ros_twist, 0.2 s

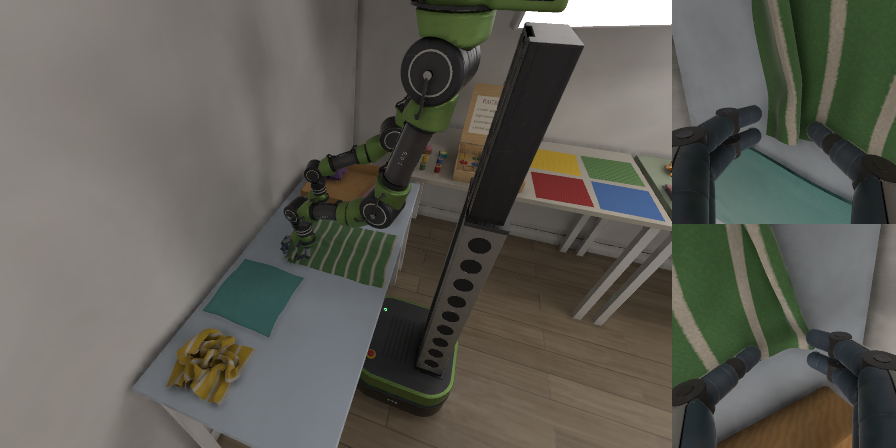R 561 -103 834, 47 0 -88, 88 1 47, 40, tips 0 -29 145, 12 28 146, -12 28 147. L 511 144 834, 47 0 -88, -88 -1 -47, 40, tips 0 30 146, 12 -28 146, -12 -28 146. Base. Camera 27 901 1760, 28 -70 -66, -93 -37 0

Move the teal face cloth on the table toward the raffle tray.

right_twist: {linear: {x: -0.002, y: 0.004, z: 0.005}, angular: {x: 0.00, y: 0.00, z: 0.00}}
right_gripper: {position: 0.041}
right_thumb: {thumb_x: 0.000, thumb_y: 0.000, thumb_z: 0.000}
right_index: {index_x: 0.000, index_y: 0.000, index_z: 0.000}
right_middle: {middle_x: 0.000, middle_y: 0.000, middle_z: 0.000}
left_twist: {linear: {x: -0.005, y: -0.001, z: 0.005}, angular: {x: 0.00, y: 0.00, z: 0.00}}
left_gripper: {position: 0.041}
left_thumb: {thumb_x: 0.000, thumb_y: 0.000, thumb_z: 0.000}
left_index: {index_x: 0.000, index_y: 0.000, index_z: 0.000}
left_middle: {middle_x: 0.000, middle_y: 0.000, middle_z: 0.000}
cmd_vel: {linear: {x: 0.000, y: 0.000}, angular: {z: 0.00}}
